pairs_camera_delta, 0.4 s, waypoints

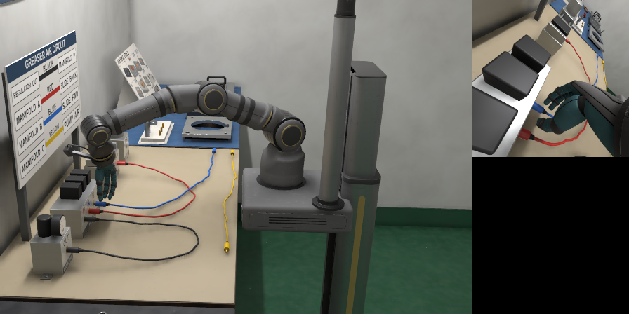R -362 107 1571, -11 99 11, 23 -9 97, 26, tips 13 20 104, 20 59 105, 5 59 105. Base. Camera 1558, 3 -93 -35

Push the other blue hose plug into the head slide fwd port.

position x=+71 y=-50 z=+24 rotation rx=+2.7 ry=+13.6 rz=+4.5 grip=-1 thumb thumb_x=+0 thumb_y=+0 thumb_z=+0 index index_x=+0 index_y=+0 index_z=+0 middle middle_x=+0 middle_y=+0 middle_z=+0 | base forward=+0 left=+0 turn_left=+0.0
